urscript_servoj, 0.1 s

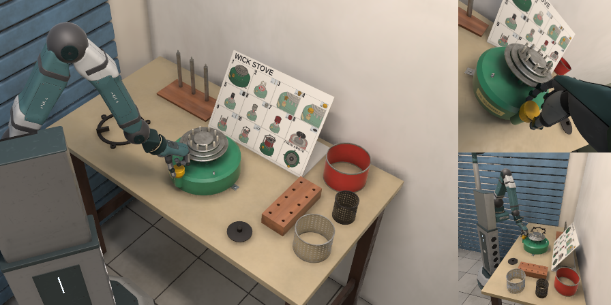R joints 91 25 139 -21 0, 69 -425 104, 0 0 -100, -1 -100 0, 12, tips -3 28 125, 30 66 126, 6 44 71. Torso joints 667. Base. Camera -1193 -174 1427, 68 -23 -70, -32 -95 0
servoj([1.5856, 0.4378, 2.4257, -0.3713, -0.0019])
rq_move(223)
set_thumb([-0.003, 0.028, 0.125])
set_index([0.030, 0.066, 0.126])
set_middle([0.006, 0.044, 0.071])
set_torso([0.667])
set_base([0.000, 0.000, 0.0000])

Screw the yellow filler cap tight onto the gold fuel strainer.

servoj([1.5846, 0.4383, 2.4249, -0.3697, -0.0022])
rq_move(255)
set_thumb([0.013, 0.035, 0.123])
set_index([0.021, 0.059, 0.123])
set_base([0.000, 0.000, 0.0001])
